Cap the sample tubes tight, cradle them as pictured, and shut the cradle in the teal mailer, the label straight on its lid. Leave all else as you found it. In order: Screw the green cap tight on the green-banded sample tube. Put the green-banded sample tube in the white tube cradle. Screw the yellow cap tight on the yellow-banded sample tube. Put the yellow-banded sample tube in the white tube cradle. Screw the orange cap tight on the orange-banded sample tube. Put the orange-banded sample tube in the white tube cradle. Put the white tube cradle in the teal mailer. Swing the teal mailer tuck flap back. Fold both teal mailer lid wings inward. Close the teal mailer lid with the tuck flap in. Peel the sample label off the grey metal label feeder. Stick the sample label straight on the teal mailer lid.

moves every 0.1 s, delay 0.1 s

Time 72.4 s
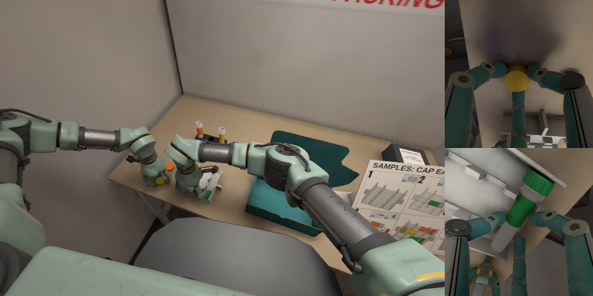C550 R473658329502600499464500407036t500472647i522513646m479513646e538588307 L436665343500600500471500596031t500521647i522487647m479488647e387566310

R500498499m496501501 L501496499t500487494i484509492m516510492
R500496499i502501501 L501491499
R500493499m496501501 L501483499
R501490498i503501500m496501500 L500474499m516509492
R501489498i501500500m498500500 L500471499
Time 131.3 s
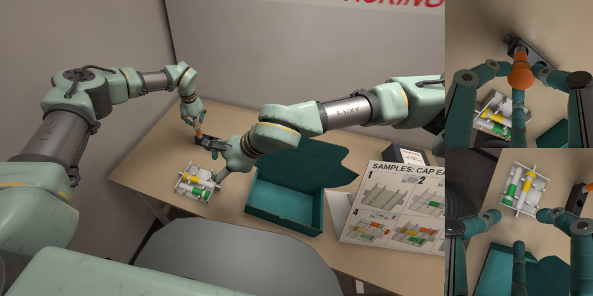C550 R500608321455587522545501589052t500466646i530517646m471517646e594542304 L472634393505599512573488567028t500526646i522495646m486490645e425557331

L498499494502570509500i470509484m520513486
L498500493502570509500
L498500493501570509500t500475487i469509483m518515486
L498500493501569509500
L498500493501569509500i468509483m518518486
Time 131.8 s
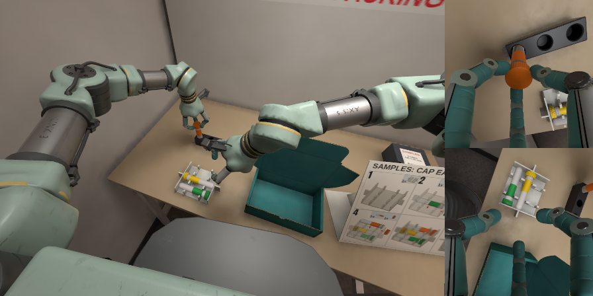C550 R500608321456587522545501589052t500466646i530517646m471517646e594542304 L472634393505599512596499472028t500524646i524493646m487489645e426554332

L498500493501567508500
L498500493501564508500
L499500495500550506500t500479489m519521484
L500499498500532504500
L500499500499516502500t500481490i470516482m522522482
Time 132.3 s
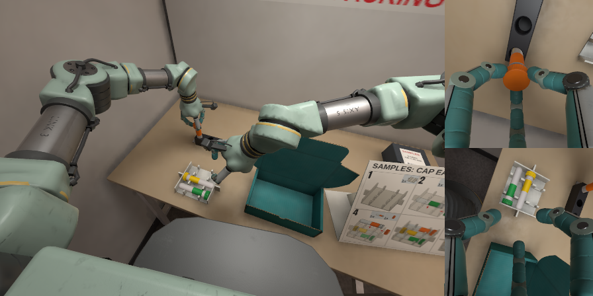C550 R500608321456587522545501589052t500466646i530517646m471517646e594542304 L472634393505599512529510405028t500520644i521487646m483487646e428553332

hold
Li473518483m526519482
hold
hold
Lt500486494i481513490m520513489
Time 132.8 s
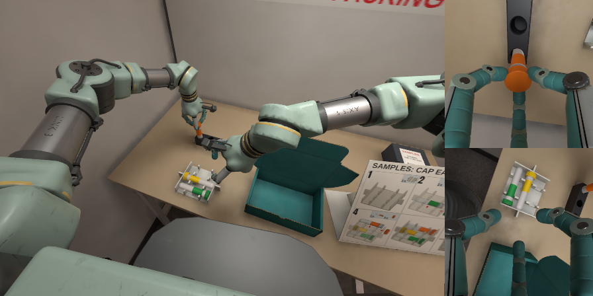C550 R500608321456587522545500589052t500466646i530517646m471517646e594542305 L472634394505599512520510403028t500521645i518486645m481489646e429553333

Lt500496499i494504498m506504498
Lt500501500i500499500m499500500
Lt500502500i501499500m498500500
Lt500503499i502499499m497500499
Lt500505500i503499500m496499500
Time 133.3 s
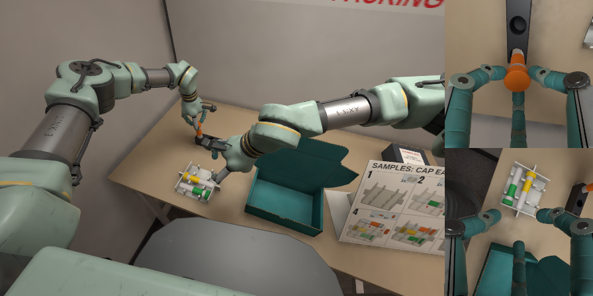C550 R500608321456587522545500589052t500466646i530517646m471517646e594542305 L472634394505599511520510403033t500522645i521484646m479487647e429553333

Lt500505501i505500500m494497500
Lt500505501i505501500m496497500
Li505501500
Lt500502501i502501501
L501498499500497500500t500501501i499501501
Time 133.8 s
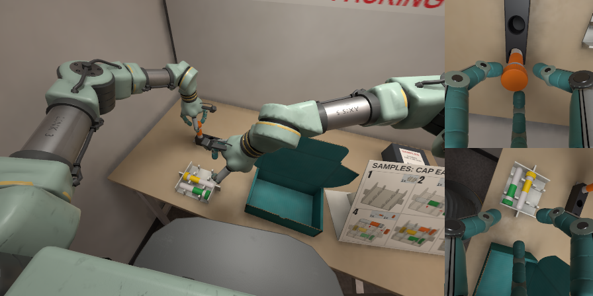C550 R500608321456587522545500589052t500466646i530517646m471517646e594542305 L472634394504599511520510403045t500529646i527484646m474485647e429554333

L500498499500487499500
L500498498499473498500t500501500i499500500
L500498498498455495500
L501498498498440494500
L500498498498431492500
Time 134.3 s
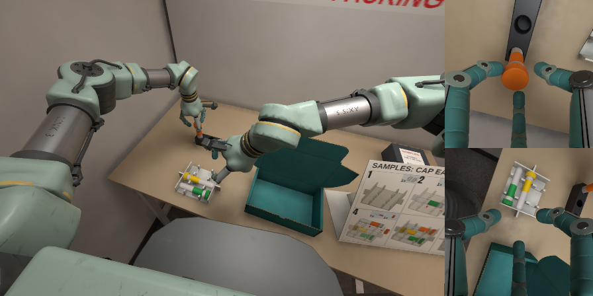C550 R500608321456587522545500589052t500466646i530517646m471517646e594542305 L472634394504599511545508411046t500531647i527485647m473485647e430554333

L501498498497428492500
L500498498497427492500
L500498499497427492500
L501498498497428492500
L500499498497428493500
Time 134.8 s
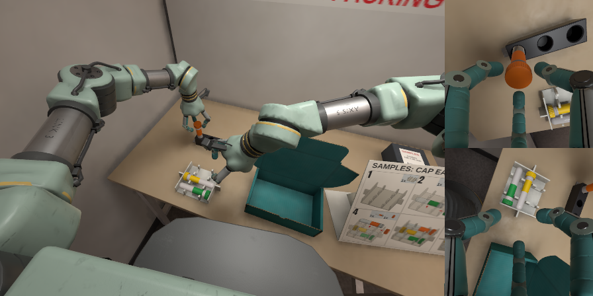C550 R500608321456587522545500589052t500466646i530517646m471517646e594542305 L472634394504599511600496494046t500531647i527484647m473485647e429555333

L500499498497427493500
L500498498497427493500
L500498498498427492500
L500498498498427492500
L500499498498427492500
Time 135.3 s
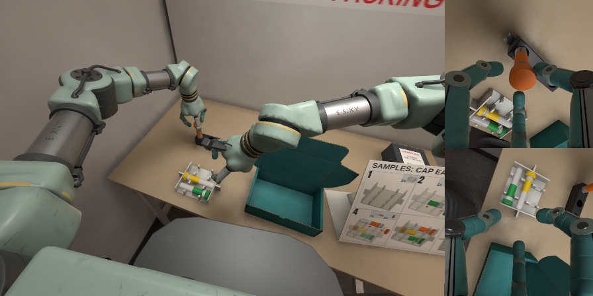C550 R500608321456587522545500589052t500466646i530517646m471517646e594542305 L472634394504599511542489590046t500531647i527484647m473485647e428558333

L501498499497428492500
L501498498497428492500
L501498499497428492500
L501498498497427492500
L500498498497427492500
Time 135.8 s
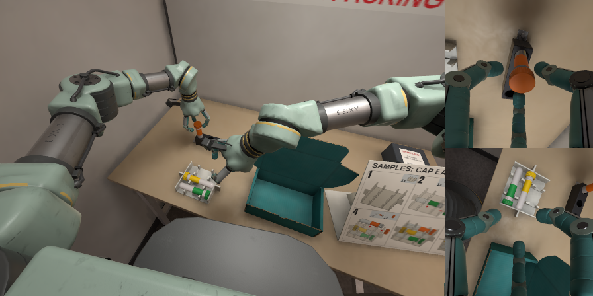C550 R500608321456587522545500589052t500466646i530517646m471517646e594542305 L472634394504599511450493586046t500531647i527484647m473485647e427560332

L500498498497427492500
L500498498497428493500
L501499498497427492500
L501499498497430492500
L500498498498440494500
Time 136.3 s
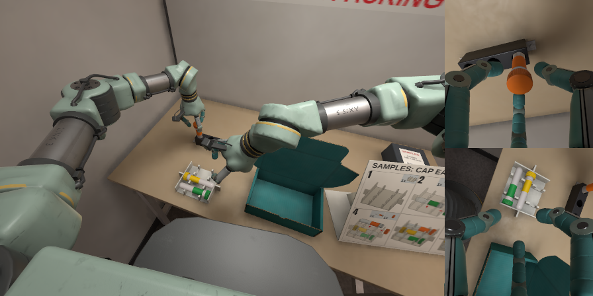C550 R500608321456587522545500589052t500466646i530517646m471517646e594542305 L472634394504599511400504497046t500531647i527484647m473485647e427563332

L500498499498454495500
L500498498499473497500
hold
hold
hold
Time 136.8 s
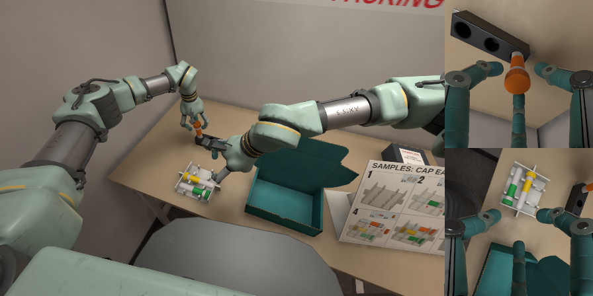C550 R500608321456587522545500589052t500466646i530517646m471517646e594542305 L472634394504599511421510439046t500531647i527484647m473485647e427565332

L501498499500500500500
hold
Lt500495500i495503500m504502500
hold
Lt500495500i495503500m504502500
Lt500495500i495503500m500501500
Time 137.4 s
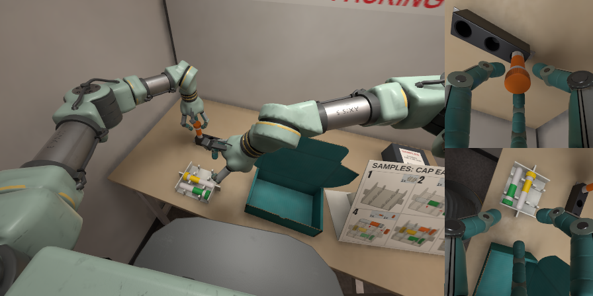C550 R500608321456587522545500589052t500466646i530517646m471517646e594542305 L472634394504599511422510438040t500527647i524486647m475486647e427565332

Lt500497499i495503498m505503498
Lt500488494i483510491m518511491
Lt500479488i472516481m530517482
Lt500477487i468518477m534519477
L499497496t500476486i467518474m536520474
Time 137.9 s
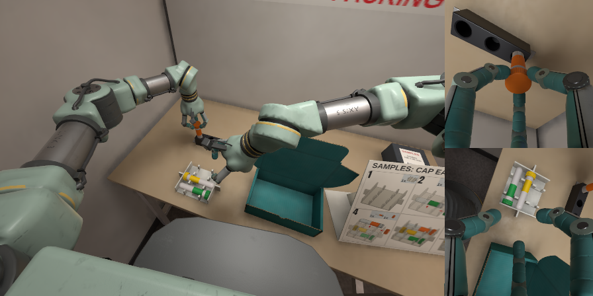C550 R500608321456587522545501589052t500466646i530517646m471517646e594542305 L472634394504599511422510439028t500520644i518490645m478488646e427565332

L498498493500503501500i467517475
L497499490500509501500
L497499491501526503500
L498499492501544505500t500478487
L498499492502559507500
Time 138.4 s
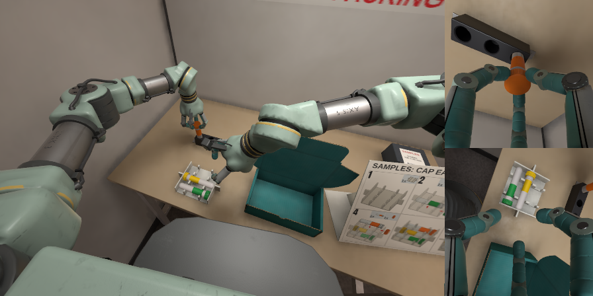C550 R500608321456587522545501589052t500466646i530517646m471517646e594542304 L472634393504599512415510447027t500518643i517489645m477487646e425565331

L498499493502568508500
L498499494502571508500
L499499494502572509500t500479488i471521476m540517474
L499499494502572509500
L498499494502573509500m542515473
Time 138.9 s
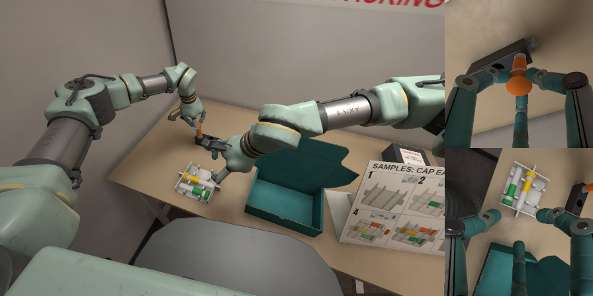C550 R500608321456587522545501589052t500466646i530517646m471517646e594542304 L472634393505599512408500538027t500518643i514488644m474490646e424562331

L499499494502573509500
L499499493502573509500t500477487i473519478m542514473
L499499492502572509500m543514472
L499499492502572509500t499475485m542513472
L498499492502572509500
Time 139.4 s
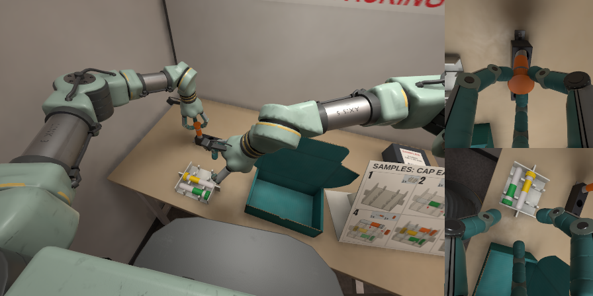C550 R500608321456587522545501589052t500466646i530517646m471517646e594542304 L472634393505599512489488599027t500522645i516493644m476491646e425558331

L498500492501573509500t500472485i469514476m536517475
L497500492501573509500
L497500492502573509500
L497500491502572509500
L497500491502572509500
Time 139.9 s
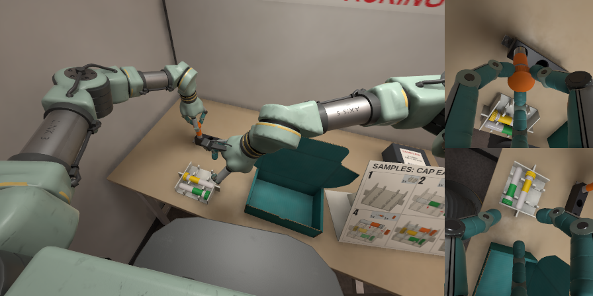C550 R500608321456587522545501589052t500466646i530517646m471517646e594542304 L472634393505599512581489557028t500524645i520497644m481491645e426556331

L497500491501569509500
L497500492501562508500
L498500495500545506500
L499499498499527504500
hold
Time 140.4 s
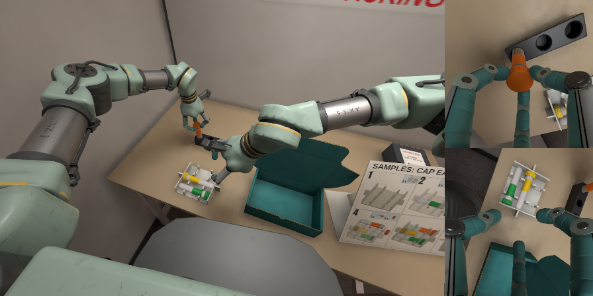C550 R499608320455587522545501589052t500466646i530517646m471517646e594542304 L472634393505599512594500465028t500522645i516487645m477498645e427554332

hold
hold
Lt500474486i472523477m537509476
hold
Lt500481491i479516486m529508484
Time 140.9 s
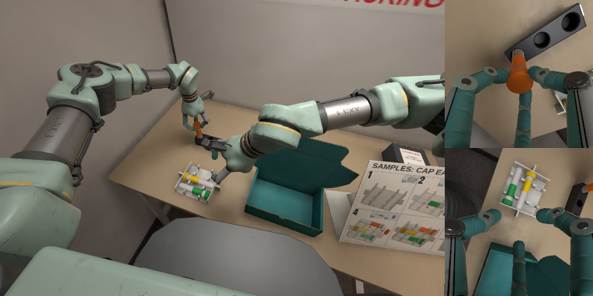C550 R500608321455587522545501589052t500466646i530517646m471517646e594542304 L473634394505599511591500459028t500522645i515486644m476498645e429554332

Lt500494498i493506497m509502497
Lt500501500i500499500m499500500
L497500495t500502500i501499500m499499500
Lt500503500i501499500m497499500
Lt500504499i502498499m495497500
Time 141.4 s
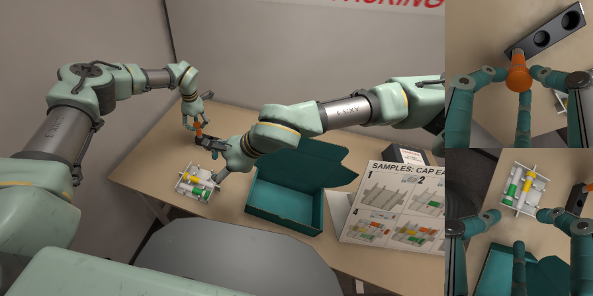C550 R500608321456587522545500589052t500466646i530517646m471517646e594542305 L472634394505599511591500459033t500524645i519485645m476497645e429554333

Lt500505500i505499500m497493501
Lt500504501i506500500m499491501
L501498498500498500500i506501501m501492501
L501498498500488499500i503501501
L500497498499475498500m500497501
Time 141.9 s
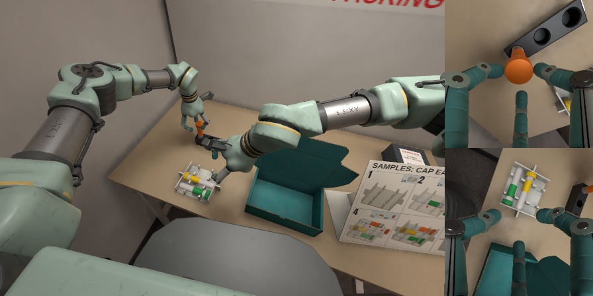C550 R500608321456587522545500589052t500466646i530517646m471517646e594542305 L472635394504599510591500459044t500530646i526484646m473488646e429555333

L500497499499456496500t500501500
L500498499498443494500
L501498499498434493500
L500498499497431492500
L500497499497430492500
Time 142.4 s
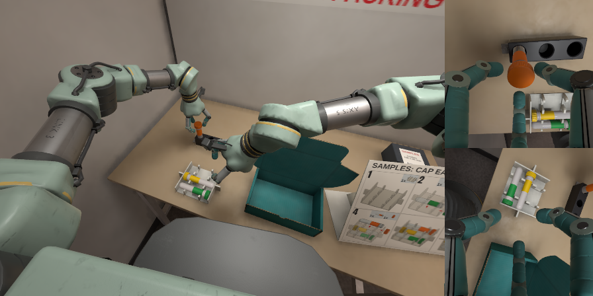C550 R500608321456587522545500589052t500466646i530517646m471517646e594542305 L472634394504599511595493530046t500531646i527484646m473485647e429556333

L500497498497430492500
L501497498498430493500
L500497498498433493500
L501497498498443494500
L500498499498457495500
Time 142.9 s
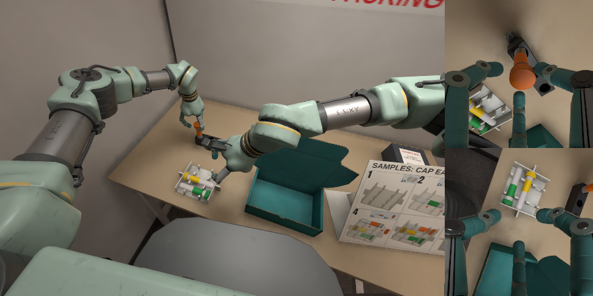C550 R500608321456587522545500589052t500466646i530517646m471517646e594542305 L472634394504599511533488594046t500531646i527484646m473485647e428557333

L501498499499474497500
hold
hold
hold
hold
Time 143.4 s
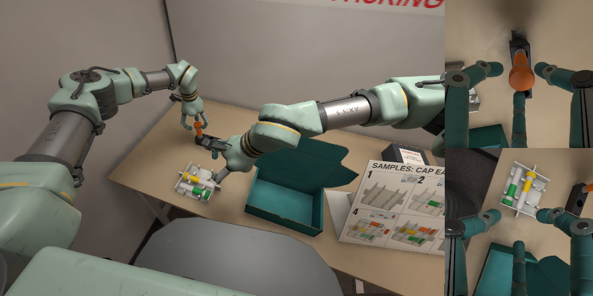C550 R500608321456587522545500589052t500466646i530517646m471517646e594542305 L472634395504599511493489599046t500531646i527484646m473485647e428558333

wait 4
Lt500496500i496503500m505502499
Lt500490500i491505500
Li496502500m505502500
Lt500496500i496503500m504502500
Lt500499500i499501500m501501500
L500499498t500487494i483510492m516510492
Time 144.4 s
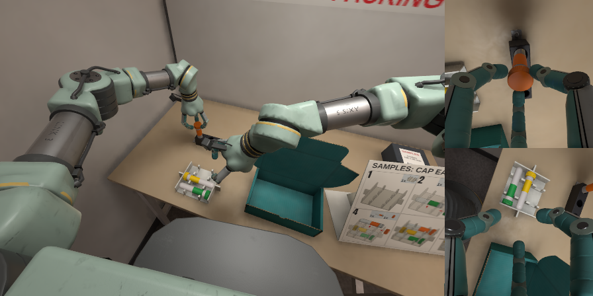C550 R500608321456587522545500589052t500466646i530517646m471517646e594542305 L472634395504599511493489599034t500524647i521488647m477486647e428558333

Lt500476487i471516481m529518481
Lt500471483i468518475m534520475
L501497498t500477489i476514484m528517483
L501492497t500480490i479512487m525516485
L500487496501500500500
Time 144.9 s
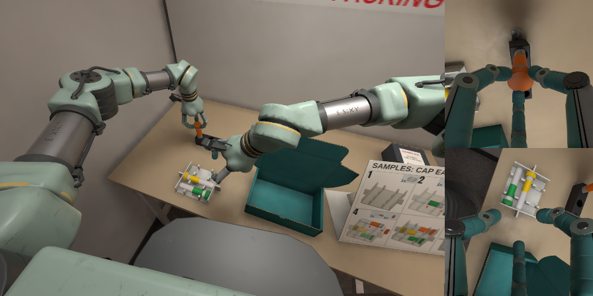C550 R500608321456587522545500589052t500466646i530517646m471517646e594542305 L472634395504599511493489599028t500522646i516491645m479487646e428558333

L498484492505500499500t500478489i477513485m527517483
L495487488509500497500t500480490i478512486m526516484
L494494483514500495500
L494500482515500494500
L496503485511500495500
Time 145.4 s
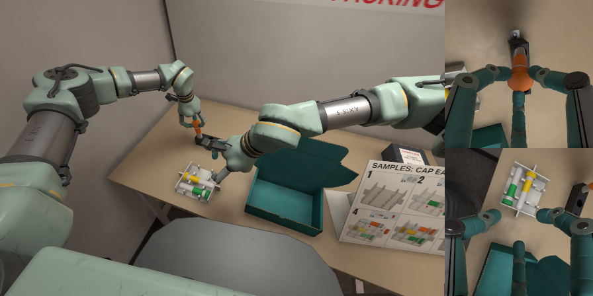C550 R500608321455587522545500589052t500466646i530517646m471517646e594542305 L471630391507597522493478597028t500522646i516490645m479487646e419555330

L498502490
L500502495501503500500
L501502496500508502500t500478489i477513486m527518483
L500502495501517505500t500475486i474515482m530519479
L499504494503526508500t500472484i471517478m534520475
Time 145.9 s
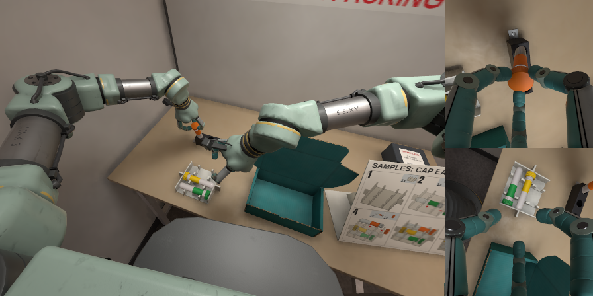C550 R500608321456587522545500589052t500466646i530517646m471517646e594542305 L470631389511595529497471596028t500522646i516490644m478488646e411557327

L499504494503531510500t500471483i471518477m536520473
L499505495503533511500i473519478m538518473
L499504495503529510500i475520480m539515474
L499504495502524508500i479520483m542512474
L498504494500515505500i482520485m543511474
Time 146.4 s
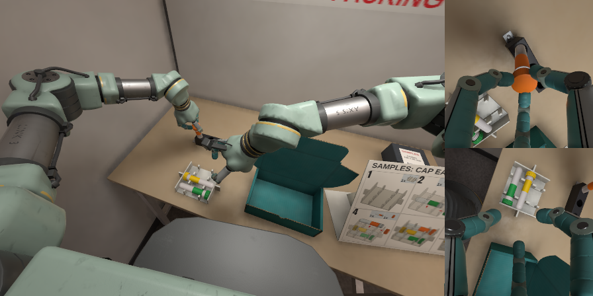C550 R500608321455587522545501589052t500466646i530517646m471517646e594542305 L470631389511595530542468585028t500525646i508490642m472496645e411555327

L497505493499508503500i485520486m544508473
L496505493
Lt499468482i487521486m546506473
hold
L496505493499503502500t499468482i488522487m547505473
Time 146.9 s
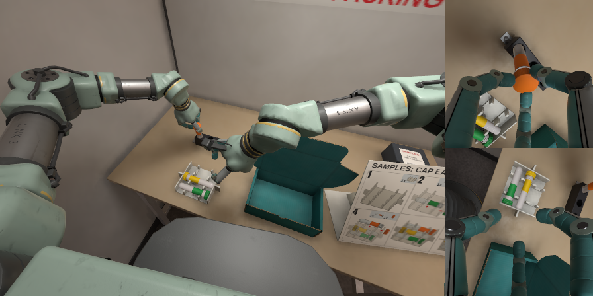C550 R500608321455587522545501589052t500466646i530517646m471517646e594542305 L470631389512595530547468582028t500525646i508491642m472496645e411555327

L496505493499508504500t499468482i488522487
L496505493500514506500t499468482i488523487m547504473
L496505494500518507500t498468482i484522485m544509472
L496505496501518507500t498468481i479520482m539513474
L497504496500513505500t498468482i475518481m530519478
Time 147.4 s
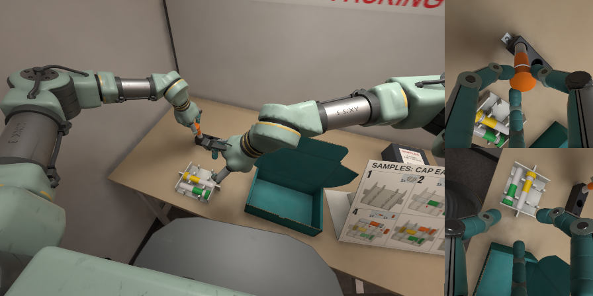C550 R500608321456587522545500589052t500466646i530517646m471517646e594542305 L470631388512595530560469574024t500526646i515496644m494483641e411554327

L499504495t500473485i474509480m506518494
Lt500487494i482500491m497511502
Lt500493498i488496497m492508505
Lt500498500i494494501m489506507
R501499499 Lt500502501i499492503m487503507
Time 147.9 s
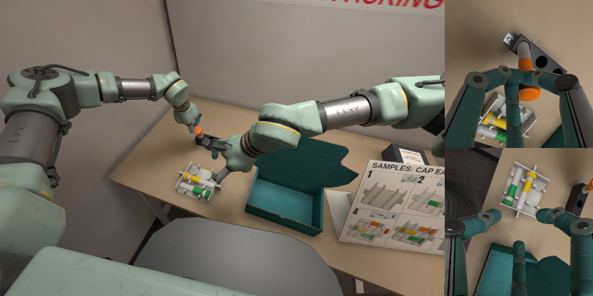C550 R500608322456587522545500589052t500466646i530517646m471517646e594542306 L470632388511595529567472569001t500510642i508503639m502493637e411554328

Lt500508504i510491507m485495508
Lt500510504i511490506m485494506
L500498498i509492504m490495504
hold
Lt500502500
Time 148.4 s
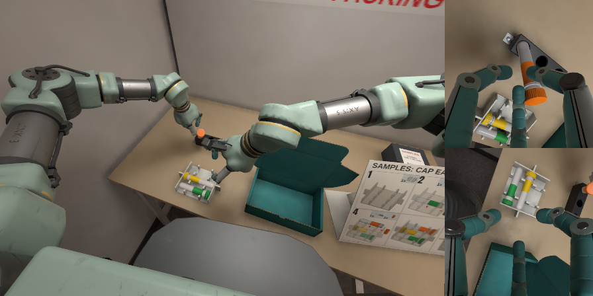C550 R500608321456587522545500589052t500466646i530517646m471517646e594542305 L470632387511595528567472569024t500520647i518491647m483490647e412554327

Li501499500m499500500
R502499498 L499498498t500510500i508495500m491496500
R503499496 L497496497t500516500i514492500m486492500
R506499492 L494494496
R509499487 L492491495
